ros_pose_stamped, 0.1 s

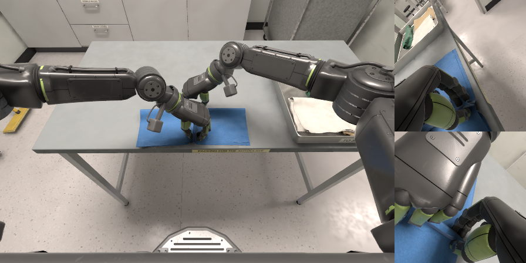R 528 8 836, 1 1 -100, -1 100 1, 9, tips 15 32 125, 24 56 126, 6 55 125, -10 40 66, -21 39 60. L 422 3 836, 0 -1 -100, -1 100 -1, 8, tips 14 -33 125, 24 -56 126, 6 -54 125, -10 -40 66, -21 -39 59. Base. Head 0 55. Camera 95 0 1327, 57 0 -82, 0 -100 0
right_pose: {position: {x: 0.5284, y: 0.0079, z: 0.8363}, orientation: {x: -0.004, y: 1.000, z: 0.006, w: 0.006}}
right_gripper: {position: 0.0092}
right_thumb: {thumb_x: 0.0153, thumb_y: 0.0318, thumb_z: 0.1245}
right_index: {index_x: 0.0239, index_y: 0.0565, index_z: 0.1257}
right_middle: {middle_x: 0.0059, middle_y: 0.0554, middle_z: 0.1253}
right_ring: {ring_x: -0.0098, ring_y: 0.0403, ring_z: 0.0662}
right_little: {little_x: -0.0213, little_y: 0.0393, little_z: 0.0596}
left_pose: {position: {x: 0.4216, y: 0.0032, z: 0.8364}, orientation: {x: -0.007, y: 1.000, z: -0.005, w: 0.001}}
left_gripper: {position: 0.0077}
left_thumb: {thumb_x: 0.0143, thumb_y: -0.0325, thumb_z: 0.1249}
left_index: {index_x: 0.0240, index_y: -0.0562, index_z: 0.1256}
left_middle: {middle_x: 0.0064, middle_y: -0.0542, middle_z: 0.1254}
left_ring: {ring_x: -0.0099, ring_y: -0.0400, ring_z: 0.0662}
left_little: {little_x: -0.0211, little_y: -0.0389, little_z: 0.0594}
base: {forward: 0.0000, left: 0.0000, turn_left: 0.000}
head: {pan: 0.000, tilt: 0.961}

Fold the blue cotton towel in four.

right_pose: {position: {x: 0.5284, y: 0.0081, z: 0.8359}, orientation: {x: -0.004, y: 1.000, z: 0.006, w: 0.006}}
right_gripper: {position: 0.0000}
right_thumb: {thumb_x: 0.0153, thumb_y: 0.0372, thumb_z: 0.1245}
right_index: {index_x: 0.0239, index_y: 0.0505, index_z: 0.1257}
right_middle: {middle_x: 0.0059, middle_y: 0.0504, middle_z: 0.1253}
right_ring: {ring_x: -0.0099, ring_y: 0.0403, ring_z: 0.0667}
right_little: {little_x: -0.0204, little_y: 0.0393, little_z: 0.0597}
left_pose: {position: {x: 0.4212, y: 0.0039, z: 0.8344}, orientation: {x: -0.007, y: 1.000, z: -0.004, w: 0.000}}
left_gripper: {position: 0.0000}
left_thumb: {thumb_x: 0.0150, thumb_y: -0.0383, thumb_z: 0.1246}
left_index: {index_x: 0.0239, index_y: -0.0514, index_z: 0.1254}
left_middle: {middle_x: 0.0064, middle_y: -0.0487, middle_z: 0.1255}
left_ring: {ring_x: -0.0100, ring_y: -0.0399, ring_z: 0.0662}
left_little: {little_x: -0.0216, little_y: -0.0388, little_z: 0.0594}
base: {forward: 0.0002, left: 0.0002, turn_left: 0.000}
